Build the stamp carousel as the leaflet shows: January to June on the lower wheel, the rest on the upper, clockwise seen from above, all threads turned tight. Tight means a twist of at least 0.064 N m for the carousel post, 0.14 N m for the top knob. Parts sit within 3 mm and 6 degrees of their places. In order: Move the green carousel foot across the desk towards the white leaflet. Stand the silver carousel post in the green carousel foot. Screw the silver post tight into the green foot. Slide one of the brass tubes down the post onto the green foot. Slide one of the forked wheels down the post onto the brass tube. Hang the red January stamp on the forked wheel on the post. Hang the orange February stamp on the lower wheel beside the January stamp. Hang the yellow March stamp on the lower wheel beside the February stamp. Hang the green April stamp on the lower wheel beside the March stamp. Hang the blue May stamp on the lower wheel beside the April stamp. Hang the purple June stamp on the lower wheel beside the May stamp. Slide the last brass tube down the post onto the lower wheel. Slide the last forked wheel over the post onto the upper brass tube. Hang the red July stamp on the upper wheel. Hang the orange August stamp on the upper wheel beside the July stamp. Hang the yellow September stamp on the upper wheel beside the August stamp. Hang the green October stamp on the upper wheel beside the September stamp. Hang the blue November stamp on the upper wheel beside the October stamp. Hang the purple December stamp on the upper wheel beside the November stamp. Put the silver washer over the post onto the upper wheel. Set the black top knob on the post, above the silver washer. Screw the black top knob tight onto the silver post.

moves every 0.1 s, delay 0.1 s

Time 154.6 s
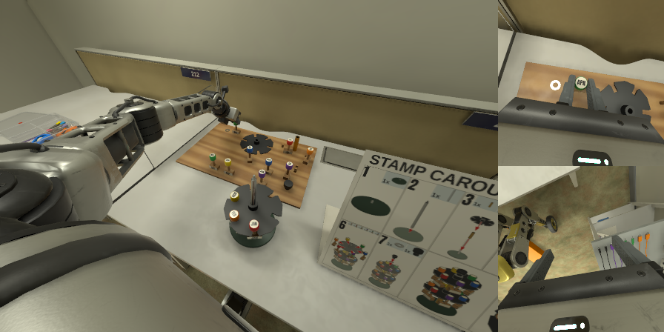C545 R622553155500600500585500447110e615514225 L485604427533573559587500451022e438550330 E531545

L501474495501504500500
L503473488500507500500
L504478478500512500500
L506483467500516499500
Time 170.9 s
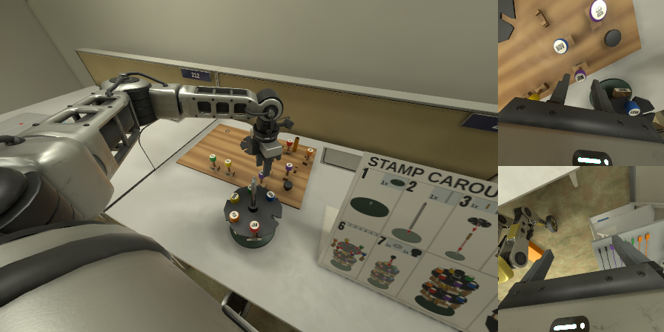C545 R622555155500600500585500447110e615515225 L511600342500600500536500407041e440538332 E531545

L500508500
L500513501
L500516501
L500513501500501499500
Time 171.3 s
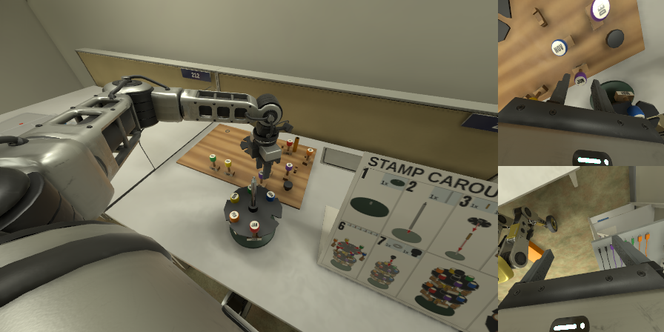C544 R622555155500600500585500447110e615515225 L511604342499600500536500407041e440540332 E531545

L500507500500501499460
hold
L500501500
hold
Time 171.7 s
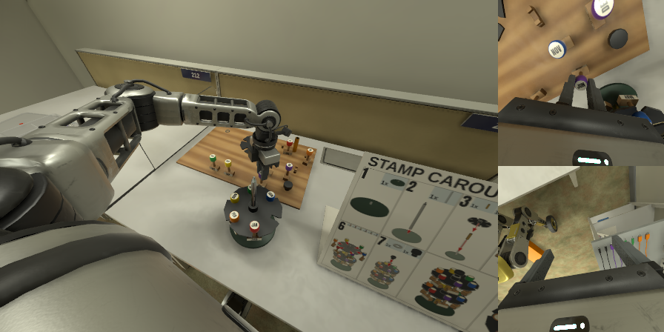C544 R622555155500600500585500447110e615515225 L511607342500600500535500406023e440541332 E531545

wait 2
L500491500
L500481500500499500500
L502476498500496500500
L504478495500493500500
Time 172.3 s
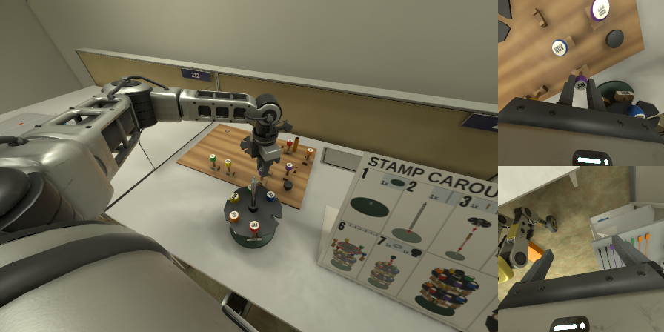C545 R622555155500600500585500447110e615515225 L511602342500600500537500407023e440540332 E531545

L508486490500489500500
L511494486500484500500
L514498483500482500500e511498502
L515499481500481500500e513498502
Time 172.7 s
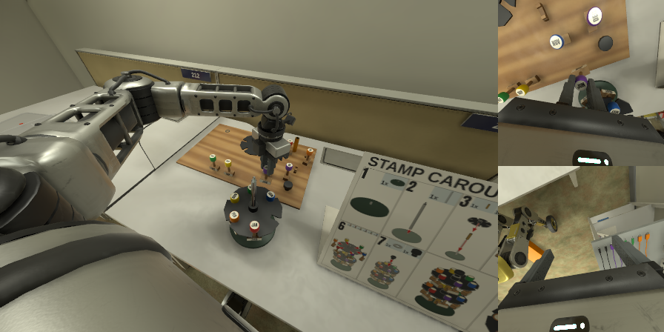C545 R622555155500600500585500447110e615515225 L515597337501600500554500416023e442538332 E531545

L516499480500481500500e516498502
L516499481499481500500
L516499481499481500500
L515499480500481500500
